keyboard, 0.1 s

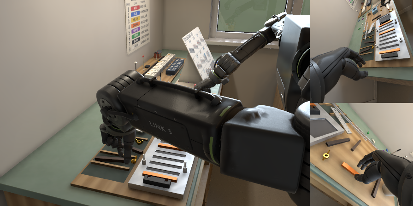R 196 469 1049, 0 100 0, -97 0 25, 20, tips 12 24 104, 20 55 105, 5 56 105, -8 34 55, -18 33 50. L -64 341 488, 0 100 0, 30 0 -95, 19, tips 13 -24 104, 20 -55 105, 6 -55 105, -8 -33 55, -18 -33 50. Base. Camera 514, 0 41 91, 100 0 0

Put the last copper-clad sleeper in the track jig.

R> f4 L> x1
